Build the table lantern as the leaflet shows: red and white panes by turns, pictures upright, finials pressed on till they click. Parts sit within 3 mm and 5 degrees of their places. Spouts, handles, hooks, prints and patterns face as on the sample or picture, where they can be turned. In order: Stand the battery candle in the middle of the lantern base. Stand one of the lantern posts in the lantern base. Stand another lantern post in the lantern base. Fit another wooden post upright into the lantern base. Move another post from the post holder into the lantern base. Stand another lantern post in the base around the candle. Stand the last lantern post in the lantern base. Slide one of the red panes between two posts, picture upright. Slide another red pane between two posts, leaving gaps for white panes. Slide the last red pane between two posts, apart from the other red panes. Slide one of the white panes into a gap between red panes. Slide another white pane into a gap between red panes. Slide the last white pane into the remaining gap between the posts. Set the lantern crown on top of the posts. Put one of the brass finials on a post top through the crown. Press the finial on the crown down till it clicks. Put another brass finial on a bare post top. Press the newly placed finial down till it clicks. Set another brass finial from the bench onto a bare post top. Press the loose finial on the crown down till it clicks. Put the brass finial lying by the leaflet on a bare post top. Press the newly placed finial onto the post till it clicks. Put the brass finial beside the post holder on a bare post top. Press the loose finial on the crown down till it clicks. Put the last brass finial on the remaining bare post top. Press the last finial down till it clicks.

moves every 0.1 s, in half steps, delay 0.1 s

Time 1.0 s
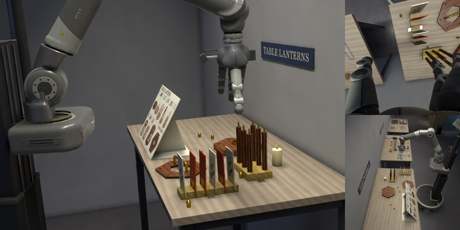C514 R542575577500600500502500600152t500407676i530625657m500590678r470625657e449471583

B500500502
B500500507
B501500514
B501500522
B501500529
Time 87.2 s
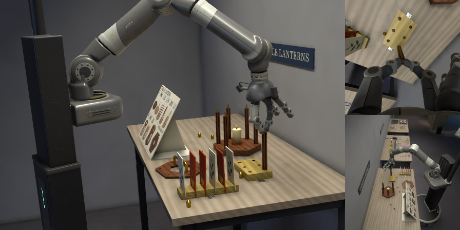C514 R574611627509599508574488566000t500487675i530618662m500511678r470618662e491494660

R500488500i500492506r500492506
R500474500i500492505r500492505
R498458504i500492505r500492505
R499446511i500492505r500492505
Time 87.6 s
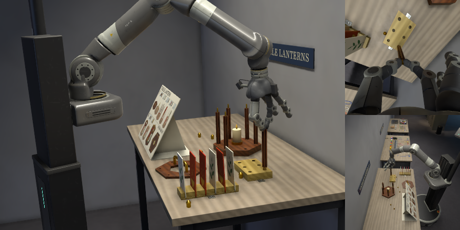C514 R574606628509599508574488566000t500487675i530608669m500511678r470608669e489491661

R497448537500498500500i500492505r500492505
R492460565500496500500i500492504r500492504
R489474588500496500500i500492504r500492504
R488486603500496500500e475480550
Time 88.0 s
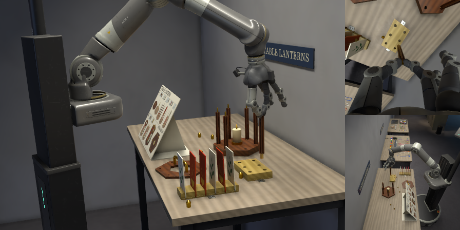C514 R573596640510599508573487567000t500487675i530598674m500511678r470598674e483485666

R489494607501494502500e479486552
R489496607501494502500
R486496607500494500500
R487496608500494500500
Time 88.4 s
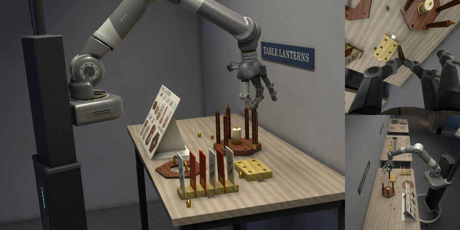C514 R570595664509599509570487570000t500487675i530596676m500511678r470596676e477482677

R487500608501494502500
R489508604501496502500
R491522582500496500500
R492534559
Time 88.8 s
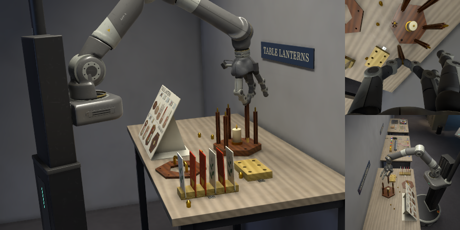C514 R567597686508599509567488573000t500487675i530596676m500511678r470596676e475482685

R496534529
R499526508
R500514500
hold
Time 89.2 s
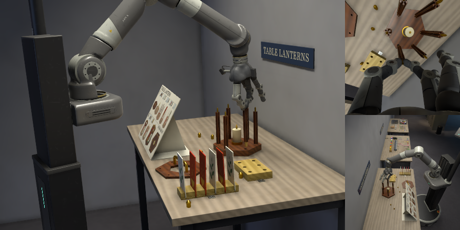C514 R567603690508599509567488573000t500487675i530596676m500511678r470596676e476484687

hold
hold
hold
hold
hold
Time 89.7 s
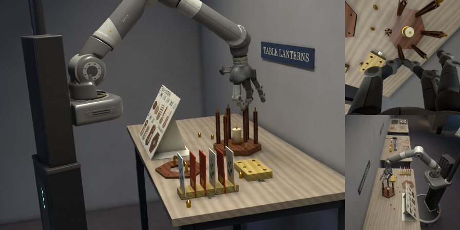C514 R567603690508599509567487573000t500487675i530596676m500511678r470596676e476484687

R497504497
R498506494
R499506496
R499506498
R498508501
